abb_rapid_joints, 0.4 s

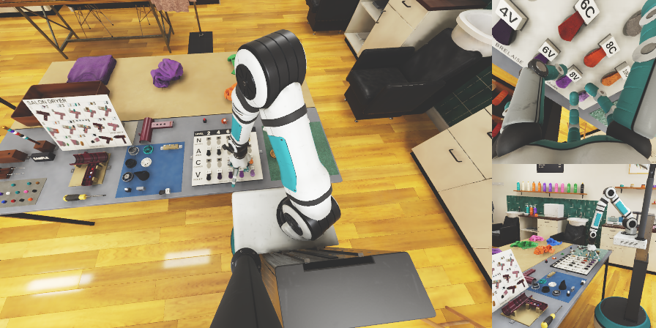R joints -29 35 132 -3 12 128, 378 173 858, 1 -1 -100, -10 -99 1, 43, tips 0 -31 147, 111 -36 130, 17 23 146, -17 23 146, -112 -36 130. Torso joints 763. Base. Camera 3 183 1687, 43 -4 -90, -10 -100 0
MoveAbsJ [-28.9,35.1,132.5,-3.3,12.5,128.1], vmax, fine, tool0;
g_MoveTo 42.5;
Set_thumb [0.0,-30.7,147.0];
Set_index [110.9,-36.3,129.6];
Set_middle [16.9,22.9,146.2];
Set_ring [-16.6,23.4,146.4];
Set_little [-111.5,-36.3,129.5];
Set_torso [763.5];
Set_base [0.0,0.0,0.0];

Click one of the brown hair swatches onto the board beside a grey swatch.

MoveAbsJ [-17.8,34.1,127.2,-2.1,18.6,116.3], vmax, fine, tool0;
g_MoveTo 42.6;
Set_thumb [0.0,-31.0,147.4];
Set_index [111.6,-36.6,129.0];
Set_middle [17.0,22.8,146.1];
Set_ring [-16.6,23.3,146.5];
Set_little [-111.2,-36.1,129.5];
Set_base [0.0,0.1,0.0];
